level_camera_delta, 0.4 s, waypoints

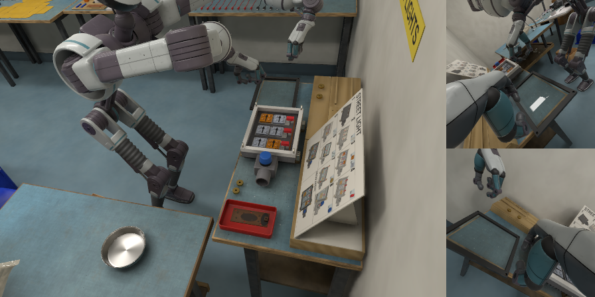R 26 836 1206, 7 100 -3, 96 -7 -27, 14, tips 24 34 133, 26 83 135, 9 54 93. L 245 831 1378, -4 100 -6, 53 7 85, 15, tips 24 -33 133, 26 -83 135, 9 -55 93. Base. Camera 1769, -8 71 70, 99 12 0

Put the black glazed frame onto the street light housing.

R501615510500499498500t500500500i500500499m500500501 L502622515499464500499t500500500i500499500m500501499 B500500500
